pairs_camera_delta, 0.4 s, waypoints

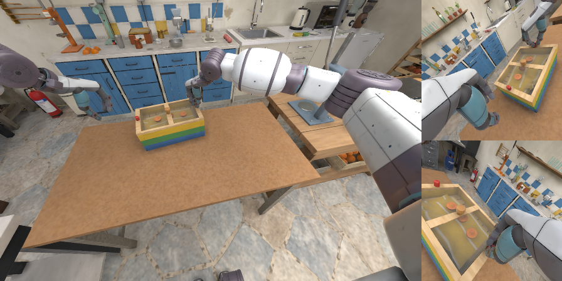R -81 -197 740, -1 64 77, -66 -58 48, 5, tips 22 43 153, 30 67 154, 5 71 155. L -439 -117 569, 0 65 76, -18 75 -63, 36, tips 21 -30 153, 29 -86 154, 6 -86 154. Base. Head -12 50. Camera 601, 0 -64 -77

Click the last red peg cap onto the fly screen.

R: position x=+1 y=+8 z=+11 rotation rx=-0.1 ry=+0.1 rz=+0.0 grip=-5 thumb thumb_x=+0 thumb_y=+24 thumb_z=-9 index index_x=+0 index_y=-10 index_z=-4 middle middle_x=+1 middle_y=-12 middle_z=-5 | L: position x=+0 y=+0 z=+1 thumb thumb_x=+0 thumb_y=+0 thumb_z=+0 index index_x=+0 index_y=+0 index_z=+0 middle middle_x=+0 middle_y=+0 middle_z=+0 | base forward=+0 left=+0 turn_left=+0.0
